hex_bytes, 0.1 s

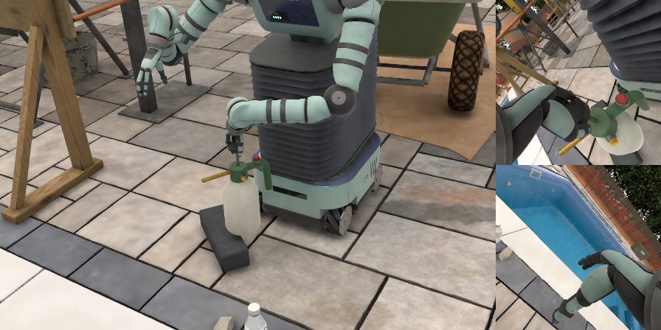R -326 636 1533, 0 100 0, -53 0 -85, 81, tips 13 -10 103, 18 89 104, 3 90 105. L -102 888 1558, 5 100 -3, 50 -5 -87, 23, tips 10 -21 103, 20 -59 105, 3 -53 103. Camera 1301, -4 52 86, 100 8 0

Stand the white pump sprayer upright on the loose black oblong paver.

80080080080080080000080080080080080080080080080078E72A7FF7FF8037B8E71800800800800800800800800800
